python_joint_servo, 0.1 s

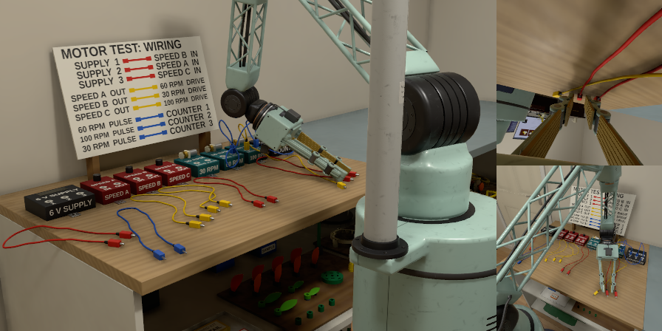R joints 14 51 116 -32 69 -9, 429 -272 27, -79 -32 -53, 38 -92 0, 30. Torso joints 47. Camera -522 988 489, 69 -67 -27, -70 -71 -2
arm.servo_j([0.240, 0.882, 2.024, -0.565, 1.211, -0.151])
arm.gripper.move(0.030)
torso.move(0.047)

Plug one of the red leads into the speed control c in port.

arm.servo_j([0.241, 0.883, 2.021, -0.565, 1.212, -0.152])
arm.gripper.move(0.000)
